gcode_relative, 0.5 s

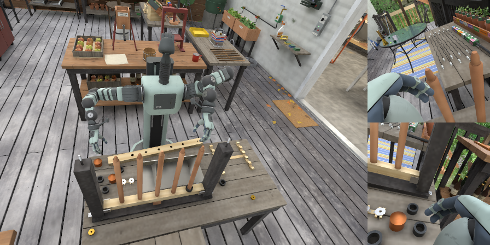R 300 -400 821, 21 45 -87, 91 -42 0, 65, tips 13 0 104, 20 78 105, 5 78 105, -8 34 55. L 540 76 1123, 12 -45 -88, -97 -25 0, 54, tips 13 -6 104, 20 -73 106, 5 -72 105, -8 -34 55. Base. Camera 1131 -265 1814, -67 29 -68, 26 95 15

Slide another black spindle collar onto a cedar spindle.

T1 G91 G1 X0.0 Y-0.2 Z-0.1 A0.0 B0.0 C0.0 S65.6
T2 G91 G1 X-1.4 Y-0.1 Z-32.5 A0.0 B0.0 C0.0 S54.1
